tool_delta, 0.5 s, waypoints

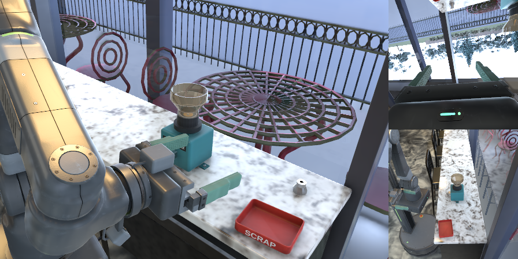R 31 304 445, 76 8 65, -65 -6 76, 110. Camera 574, 2 49 87, 100 -4 0

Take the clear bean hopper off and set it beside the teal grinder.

R499522527489513484500
